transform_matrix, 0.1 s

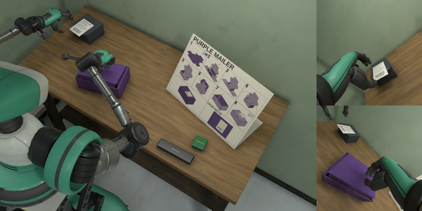R 527 28 946, 10 1 -100, 98 14 10, 12, tips 15 34 123, 21 59 125, 4 61 125, -12 61 122, -28 78 109. L 682 312 952, 48 -14 -86, -83 24 -50, 56, tips 15 -11 124, 23 -82 125, 6 -82 125, -10 -40 66, -21 -39 60. Base. Camera -225 -593 2103, 49 23 -84, 42 -91 0
right matrix: -0.145 0.985 0.096 0.527 0.989 0.144 0.011 0.028 -0.003 0.097 -0.995 0.946; gripper: 0.012; thumb: 0.015 0.034 0.123; index: 0.021 0.059 0.125; middle: 0.004 0.061 0.125; ring: -0.012 0.061 0.122; little: -0.028 0.078 0.109
left matrix: -0.278 -0.831 0.481 0.682 -0.960 0.238 -0.145 0.312 0.006 -0.503 -0.864 0.952; gripper: 0.056; thumb: 0.015 -0.011 0.124; index: 0.023 -0.082 0.125; middle: 0.006 -0.082 0.125; ring: -0.010 -0.040 0.066; little: -0.021 -0.039 0.060
base: 0.000 0.000 0.000

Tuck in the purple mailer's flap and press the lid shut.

right matrix: -0.128 0.990 0.051 0.525 0.992 0.128 0.005 0.046 -0.002 0.051 -0.999 0.925; gripper: 0.010; thumb: 0.015 0.035 0.124; middle: 0.004 0.059 0.125; ring: -0.012 0.059 0.122; little: -0.028 0.067 0.109
left matrix: -0.279 -0.831 0.482 0.682 -0.960 0.238 -0.145 0.312 0.006 -0.503 -0.864 0.952; thumb: 0.015 -0.011 0.125; middle: 0.006 -0.083 0.125; ring: -0.010 -0.040 0.067; little: -0.020 -0.039 0.059
